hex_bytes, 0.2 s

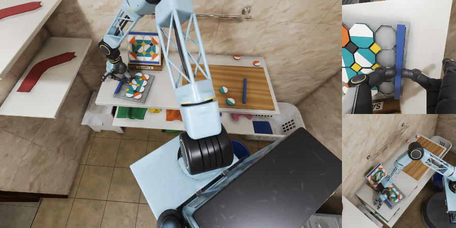R -328 816 701, -6 100 1, -97 -6 23, 8, tips 0 -18 158, 30 113 166, 0 14 160, -30 113 166. Camera 853, 0 88 48, 100 0 0

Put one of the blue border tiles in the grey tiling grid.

7FF81D80C800800800FFF800800800800800800800800800800800800
